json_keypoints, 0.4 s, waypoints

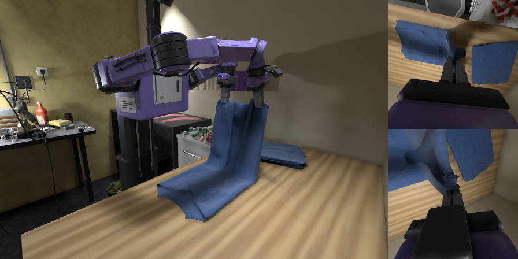R 514 134 1147, 9 37 -93, 21 90 38, 7. L 339 179 1144, -2 -9 -100, 22 97 -9, 9. Base. Camera 682 -632 1230, -52 81 -26, 84 54 1
{"right": {"points": [503.6, 90.2, 1257.8, 511.4, 122.2, 1141.6, 517.0, 146.5, 1151.8]}, "left": {"points": [342.4, 190.0, 1263.8, 342.6, 193.1, 1142.9, 336.2, 165.3, 1145.6]}, "base": [0.0, 0.0, 0.000]}

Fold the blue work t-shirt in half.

{"right": {"points": [492.1, 35.5, 1233.6, 498.8, 65.1, 1116.9, 503.8, 87.2, 1125.3]}, "left": {"points": [325.9, 122.2, 1239.4, 328.6, 133.7, 1119.2, 322.6, 107.7, 1119.5]}}
